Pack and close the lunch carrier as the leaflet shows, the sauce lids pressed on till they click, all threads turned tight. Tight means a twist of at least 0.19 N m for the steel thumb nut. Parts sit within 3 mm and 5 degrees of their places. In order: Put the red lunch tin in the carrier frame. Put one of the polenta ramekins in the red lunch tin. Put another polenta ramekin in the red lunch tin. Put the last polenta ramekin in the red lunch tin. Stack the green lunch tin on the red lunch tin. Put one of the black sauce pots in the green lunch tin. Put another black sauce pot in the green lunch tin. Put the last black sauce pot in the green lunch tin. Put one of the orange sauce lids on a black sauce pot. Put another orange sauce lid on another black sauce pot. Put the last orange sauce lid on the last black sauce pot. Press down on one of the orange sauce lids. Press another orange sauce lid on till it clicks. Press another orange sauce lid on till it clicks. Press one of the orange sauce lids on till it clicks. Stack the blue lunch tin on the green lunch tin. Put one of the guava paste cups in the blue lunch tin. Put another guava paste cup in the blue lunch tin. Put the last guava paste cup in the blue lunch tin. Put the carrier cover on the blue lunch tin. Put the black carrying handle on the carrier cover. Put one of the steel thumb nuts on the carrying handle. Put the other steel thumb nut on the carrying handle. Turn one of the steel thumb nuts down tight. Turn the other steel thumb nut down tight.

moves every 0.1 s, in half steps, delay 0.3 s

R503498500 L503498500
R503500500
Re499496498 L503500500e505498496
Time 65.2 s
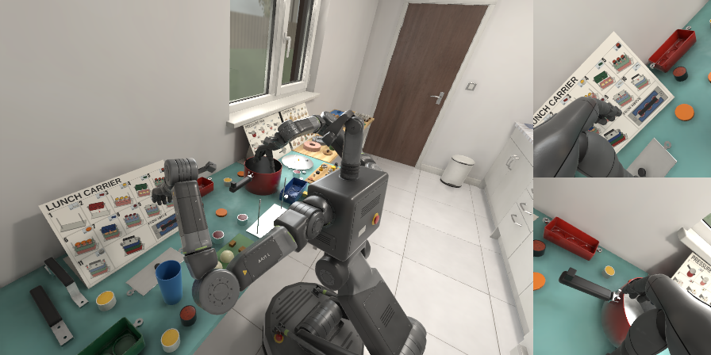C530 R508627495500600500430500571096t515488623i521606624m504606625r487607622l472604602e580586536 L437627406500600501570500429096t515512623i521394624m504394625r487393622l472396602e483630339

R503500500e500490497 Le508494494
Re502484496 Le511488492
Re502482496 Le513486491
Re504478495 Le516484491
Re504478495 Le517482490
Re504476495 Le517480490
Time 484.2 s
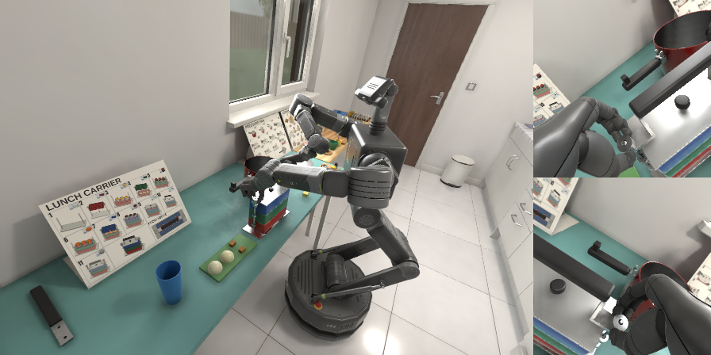C530 R533639490486598488422496563017t515530624i524561625m506564626r490542557l479540552e549572553 L501639446512598513561503421017t515470624i524437625m506437625r490459557l479459551e567575375

R506498501500530500500t502502499i500498499m500497499r500500502l500500502 L502498503500532500500t498487496i499507498m500506498
Rt502503499m500496498r500499502 Lt499481494i498510497m500508497
R504498502499502498500t501505499i499497499m499494498 Lt499478492i498511496m500509496
Rt501510497i498494498m499492497 Lt499478492i498512496m500510496
Rt502516495i498492497m499490496r500501499l501500499
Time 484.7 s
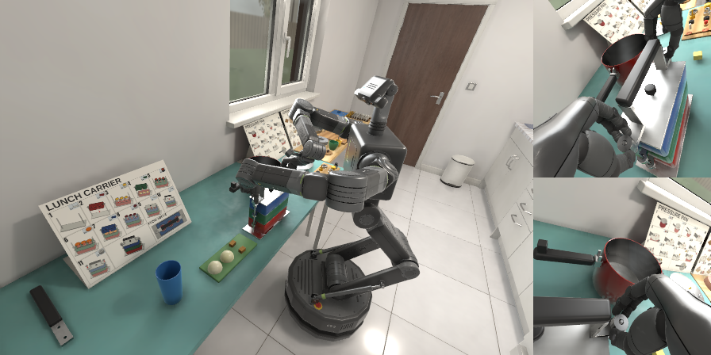C530 R533639490482598496459496591018t515530624i524560625m507565626r490542557l478541552e548575544 L501640446516598507518504402017t515470624i524437625m506438624r490457556l478458551e559579380

R504498502500498500500r500501498
Rt501514496l500500498
Rt501515496i498492498m500490496r500501498 L506498501t499480493i498510497
Rt501515495l500501499 Lt498481494m500509497
hold
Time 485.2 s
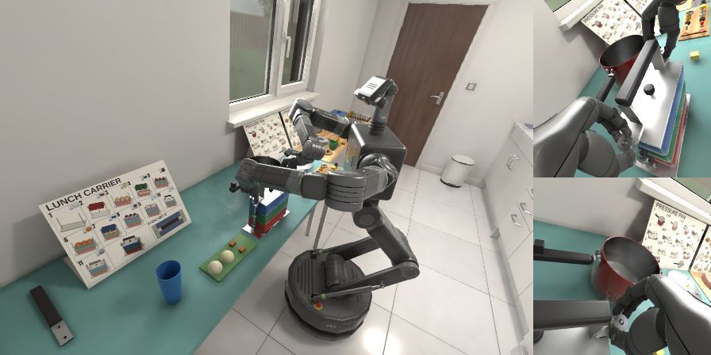C530 R533639490483598496460496592016t516531624i524560625m506564625r490542558l479541552e548575544 L501640446516598507517504402016t515469624i524438625m506438624r490457556l478458551e559579380

Rt501513496i499493497m500491496 Lt499483494i498509497m500508497
Rt501511497i499493498m500492497 Lt499485495i499508497m500507497
Rt500507498i499496498m500495498 L503498500t499491498i499505499m500504499
Rt500501500i500499500m500499500 L503498500500500500500t500498500i500501500m500501500
R504498502500484500500t500499500i500501500m500501500 L504498502500490500500t500501500i500499500m500499500
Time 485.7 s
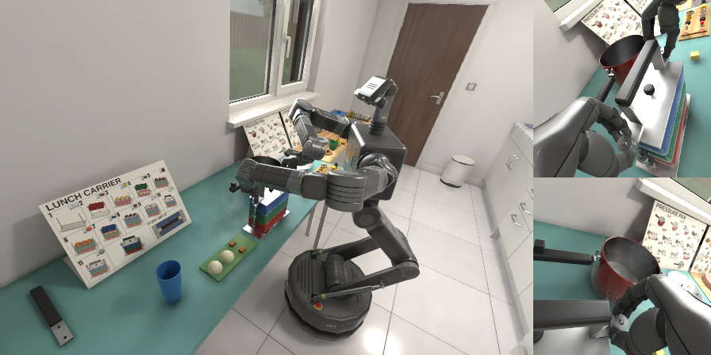C530 R533639490483598496460496592016t516531624i524560625m507564625r490543556l478542551e548575544 L501639446516598507518504402017t515469624i524438625m506437624r490457556l478458551e559579380

R502498503500448500500t500499500i500502500m500502500 L504498502500466500500t500501500i500499500m500498500
R502498506500414500500t500498500i499502500m500502500 L504498499500448500500t500502500i500498500m500498500
R502498506500402500500t500498500i499502500m500503500 L504498499500440500500t500502500i500497500m500498500
R499498506500400500500t500496500i500503500m500504500 L503498500498438501500t500504500i500496500m500497500
R498498504500400500500i500503500m500502500 L501498502498438501500m500497500
R498498504500408500500 L502496503501442502500i500499500
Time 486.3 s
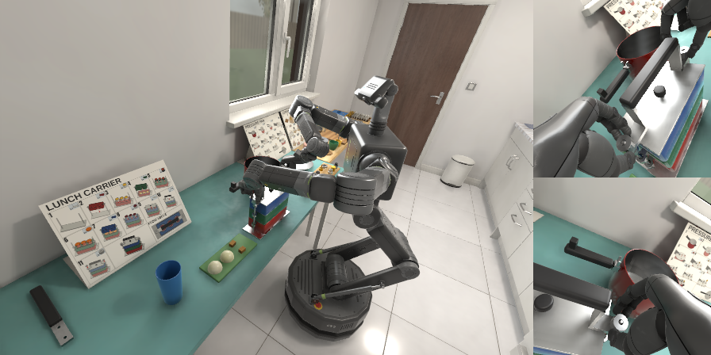C530 R533639490486598490426496567021t516528624i523563625m507567625r490543556l478542551e549573551 L502640446514598511543504410022t514471624i524435625m506434625r490457556l478458551e564578376

R500498503498426501500t499500500i500504500r500498502l500498502 L504496502501454502500i500499500m500499500r500502504l501502502e519452509
R501496502498450501500t499500500r500497504l500499503 L503496500500468500500r500501504l500501503
R501496502498476501500r500498507l501498506 Lr500502507l501502506
Rt500499500l500500504 L503498500t501501500l500501503
Rr500500503l500499502 Lr500500504
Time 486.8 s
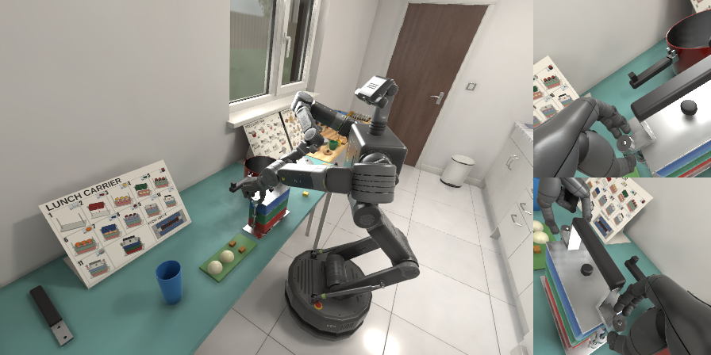C530 R533639491498598483400496491028t515525624i523568625m507569625r490541558l478541552e554574578 L501639446506598516582504442029t514475624i524432625m506431625r490459559l478459553e572566375

Rr500500502l500500502 L501498502500500500500r500500502l500500502
Rt500504500i500496500m500495500r500500503l501499503 L502496503t500495500i500504500m500504500r500500503l501501504
R504498502i500495500 Lt500495500i500505500
R503498500500502500500m500495500r500500502 Lm500504500
Ri500499500m500499500 L501498502i499501500m500501500
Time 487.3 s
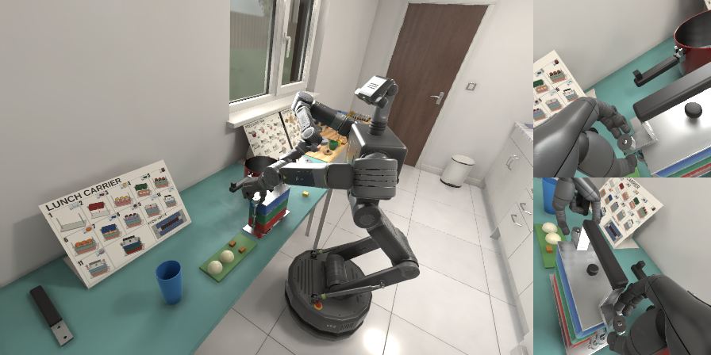C530 R533639491498598482401496488028t515525624i523568625m507569625r490540564l478540558e554574580 L501640446506598517583504444028t515475624i524432625m506432625r490459565l478461558e572565376

R503498500500502500500t501513496i499495498m499495497r500500498l500500499 Lt501485496i498507498m500507498r500500498l500499499
Rt503526491i499489496m499489495r500500497l500500497 L501498502500502500500t503470488i498515495m500514494r500500497l500500497
R501498502500510500500t502523492i499491497m499491496l501500497 L501498502500510500500t505462481i497520492m499518491l501500497
R501498502500530500500t502523491i499491497m500489495r500500497 L500498503500530500500t504466483i498518493m499516492r500500497l501500497
R501496502500550500500t502527489i498490496m499487494r500500497l501501498 L500498503500550500500t503468486i497517494r500500497l501499497
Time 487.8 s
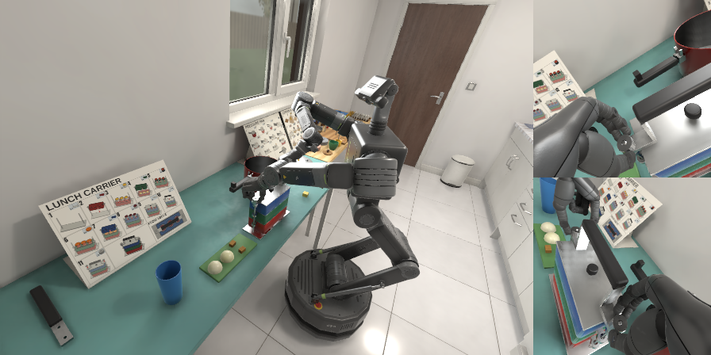C530 R533639490498598483401496490017t516530623i523562624m506563624r490540564l479539558e554574579 L502640446507598516582504443017t516469624i523436625m506436625r490459565l479461559e572566376

R501498502500560500500t503528489i498489496m499486494l500500498 L500496503500558500500t501473489i498514495m500514494
R501498502500556500500i498487496m499483493r500500497l500500498 L500496503500556500500t499474489m500513495r500500497l500500498
R502496503500544500500t504530487i498486496m500482493l500500498 L501496504500546500500t497477491i498512496m501510496r500500497l500500498
R502496503500530500500i498487496r500501497l500501498 L502496506500532500500t496485495i499508498m501506498l500500498
R504498502500516500500t504528489i498489496m500485494l500501498 L504496505500516500500t495486496m501505499r500499497l500499498
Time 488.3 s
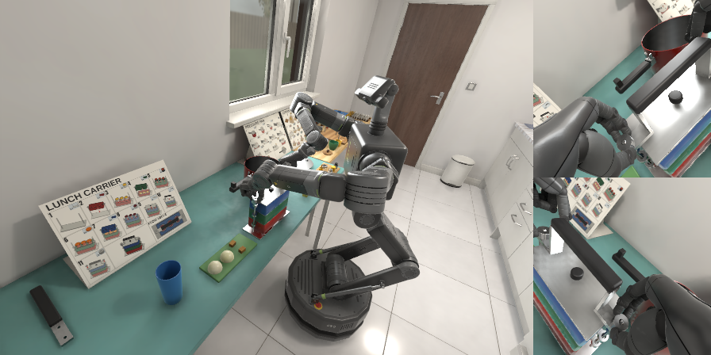C530 R533640490492598484403496525016t514531623i523561624m505564624r490540561l479540555e551573569 L501640446512598513558504419015t518468624i524437625m505437624r490460561l479460555e569575374

Rt504524492i499492497m499487495r500501498l500501498 Lt495486496i499507498
Rt504518495i499495498m499490496r499501498 Lt495488496m501504499l500499499
R502498503t504512497i500497499m499492497l500501499 Lt496489497i499506499m501503499r499499499l500499499
Rt502507498i499498499m500495498r500500499 Lt498493498i500503499m500502499r500499499
Rt500501500i500499500m500499500r501500501l500500501 L501498502t500499500i500501500m500501500r500500501l500501500
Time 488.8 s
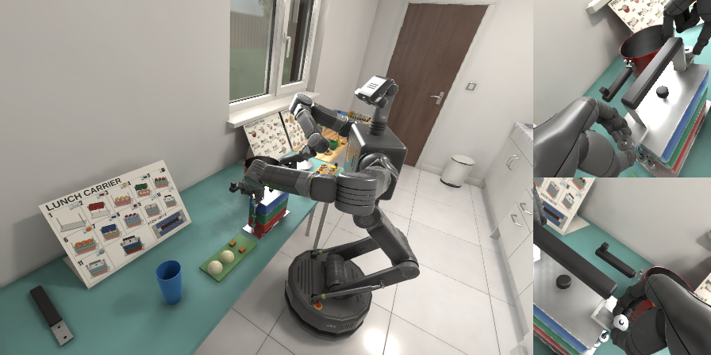C530 R533639490490598486410497543016t514531624i523560625m506564625r490541557l479541552e549573562 L501639446514598511541504409017t516469624i524437625m506437625r490459557l479459552e565577376

R500498503500488500500t499500500i499500500m500501500 L501498502500486500500t501500500i500499500m499500500r500501501l500501501
R500498503500456500500t499499500i500501500m500501500r500500501 L502498499500456500500t501501500i500498500m500499500
R500498503500430500500t500499499i500502500m500502500 L504498499498432501500t500501500i500497500m500498500
R501498504498428501500t499499499i500503500m500503500 L506498501500430500500t500502500i500497500m500497500
R501498504498440501500t500496499i500506500m500505500r500500502l500500501 L504496502501444502500t500505500i499496500m500495500r500500502l501500502
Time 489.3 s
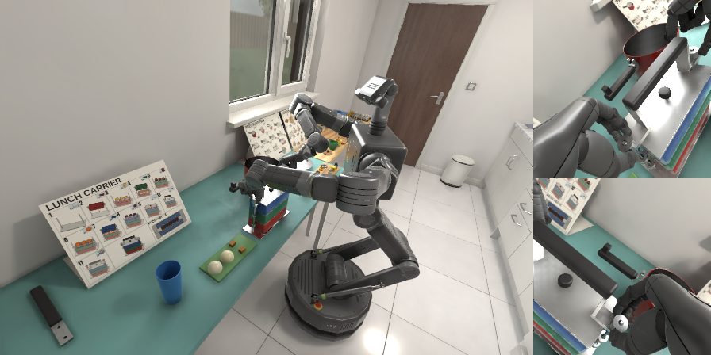C530 R533639490491598485407497536019t514528624i523561625m506565626r491542557l478541552e550573563 L501640446514598512548504413020t516471625i524436625m506436625r490459558l478460552e565577376

R501498502498464501500t500496500m500503500r500500504l500500503 L503498500500466500500t499504500i500497500r500501504l500500503
Rt501497501i500504501r500499503l501498505 Ll500501503
R502498499500498500500t501499501i500502501 Lr500502503l501502503
Rr499500502l500500503 Lr500500502l501502503
Rt501503500i500497500m500497500r500500505l500500503 Lt499496500i500503500m501502500r500499504l501500504
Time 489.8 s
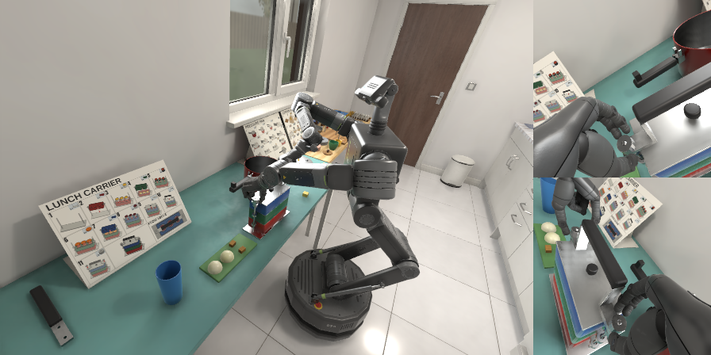C530 R533639491499598482401496488029t514524624i523567625m507569626r491541560l478541554e554575579 L501640446507598516583504444029t516475625i524431625m506431625r490460560l478460554e572567375

R502498503t500506500i500494500m500494500 L502496503t499494500i500505500m501505500r500499504
R504498502500502500500 Li500505500
R503498500t500505500m500496500 Lt500496500i500504500m500505500
R502498499500502500500t500503499i500498499m500498499 L501498502500502500500t501491498i499505499m499503499r500500499
Rt501512496i499494498m499495497r499500498l500500498 Lt502478492i498511496m499509496r500500497l500500498
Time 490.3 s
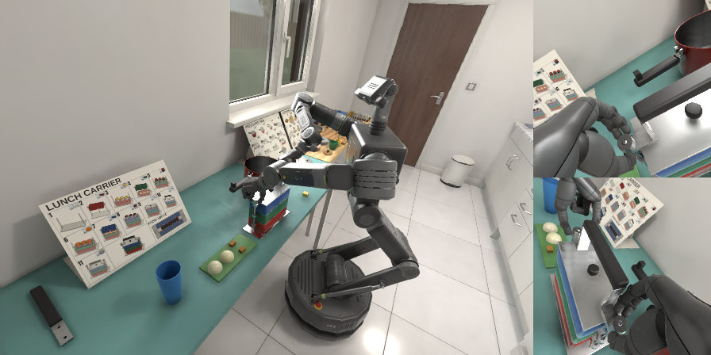C530 R533639490499598483401497489022t515527625i523564626m507565626r491541566l479539559e553575579 L501640446507598516583504444021t515471625i524435626m507434625r490460566l479461559e572566375

R501498502500504500500t502520493i499491496m499491495r499500497 L501498502500504500500t503472488i498514495m499512494
R501498502498522501500t503522492i499491496m499490495l501500497 L500498503500522500500t502477491i498511496m500509496r500500497l501500497
R501498502498544501500t503525491i499490496m500488495r500500497 L498496501500542500500t502478492i498512496m500510496r500500497l501499497
R501496502500556500500t504527489i498489496m500486494r500500497l501501498 L500496503500556500500r500500497
R501496502500560500500t504528489l501500498 L501496504501560502500t500480493i498512497m500509497r500500497l500500498
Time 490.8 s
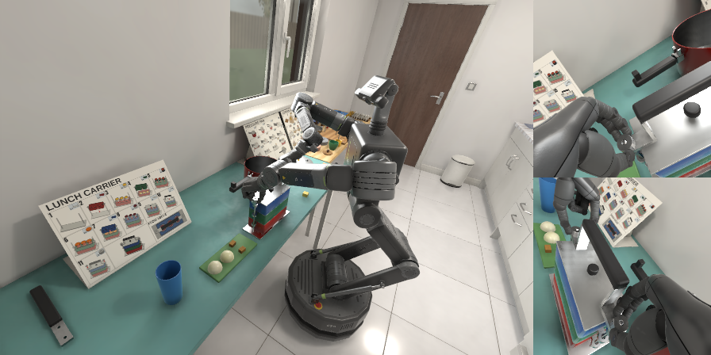C530 R533640490498598482400497496016t515530623i523559624m506563625r490541563l479539558e553575577 L501640446508598516579503438016t515468624i524437625m506437624r490460563l479461557e572569375

R504496502501550502500t505526490i498491497r500500497l500500498 L501496504501552502500t499481494i498511497m500507498r500500497l500500498
R504496502501538502500t505524491i499492497m499487494l500500498 L501496504500538500500t498482494i499510497m500506498l500500498
R502498503500522500500t505520493i499494498m499489496r500501497l500500498 L504496505500522500500t497485495i499509497m500504498r500499497l500499498
Rt505516495i499495499m499491497r500501497l500501498 Lt496487496i499507498m500503499l500499498
Rt505514496i499497499m499492497l500501498 Lt496489496i499506498m500502499
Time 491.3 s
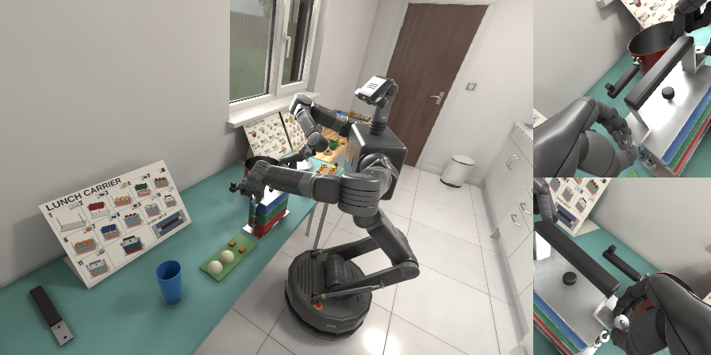C530 R533639490490598486408496540015t513531623i523559624m507564625r490540560l479540554e549574562 L501640446514598511544504410016t518469624i523436626m506438624r490460559l479460554e565577376

Rt505512497i499497499m499493497r500501498 Lt495490497r499499499l500499499
Rt505510498i499498499l500501499 Ll500499499
Rt505509498r500501499l500501499 Lt496487496i499507498r499498499
R502498503t505512497i499496499m500492497r500502499 L501496502t497484495i499508498m500504499
Rt504514496m500491497
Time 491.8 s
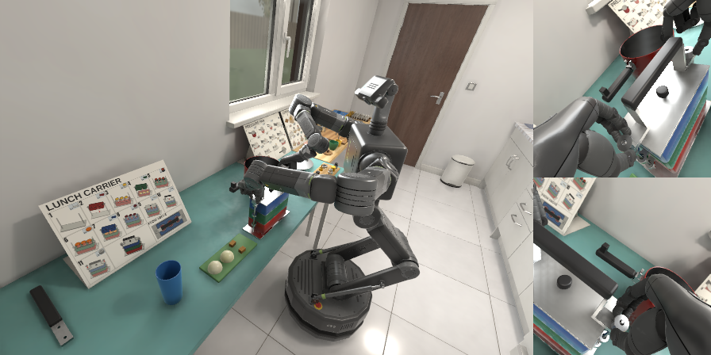C530 R533639490489598486410496543016t513530624i523559624m506564625r490542557l478541552e549574562 L501640446514598511541504409017t516469624i524437625m506437624r490459557l478459552e564578376

Rt504515495i499495498m500491496
Lt497485495
Rt504514496 Lt496487496i499507498
Rt504515495i499494498m499490496 Lt496488496m501503499
R502498506t502509498i499497499m499495498 Lt498493498i500504499m500502499
Rt500501500i500499500m500499500 L502496503498500501500t500499500i500501500m500501500
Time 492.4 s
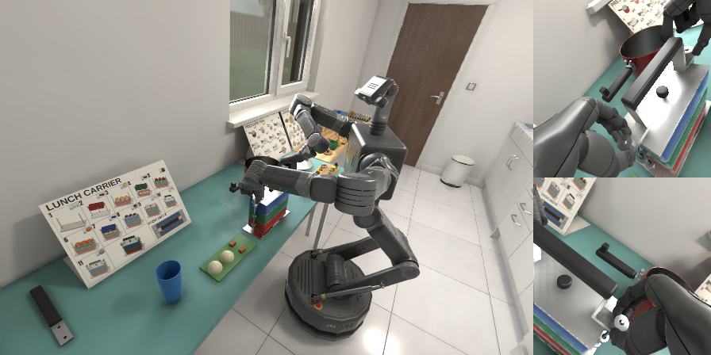C530 R533639490489598486410496543016t515531624i523560624m507564625r490543556l478542551e549574562 L501640446514598511541504409017t516469624i524437625m506437625r490457556l478458551e564578376

R502498506500484500500t500499500i500501500m500501500 L504496502498484501500t500501500i500499500m500499500
R500498507500452500500t500499500i500502500m501502500 L504498502500452500500t500501500i500498500m500498500
R502498506500430500500t500499500i500503500m500503500e519500576 L506498501500430500500t500502500i500498500m500497500
R501498504500430500500t499498499i500503500m500504500 L506496501500432500500t500502500i500497500m500497500
R500496503498444501500t498498499i500503500 L504496502500446500500t500505500i499496500m500496500r500502502l500501501e521440512
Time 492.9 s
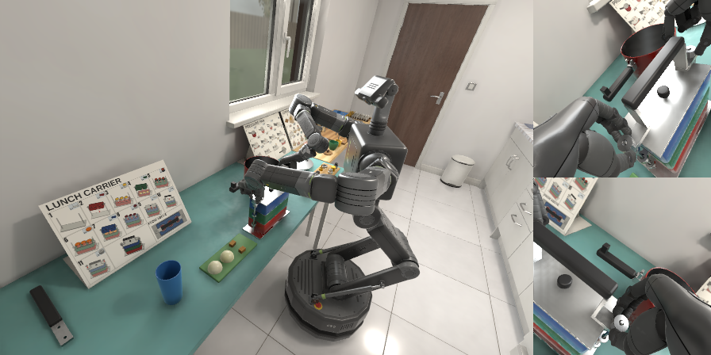C530 R533639490490598485408497539018t515529624i523560625m506565625r490543556l478542551e549574564 L501640446513598511545504411019t516470625i524436626m506437625r490457556l478458551e565577376

R500496503498466501500 L503498500500468500500r500502506l500501503
R501498502 Lt499503500r500500505l500501503
Ri500501500 Lr500500503l501502506
Rt501500500i500503500r500499502l500499501 Lr500500502
Rt501500501i500503501r500496503l501497503 Lr500500502l500500503
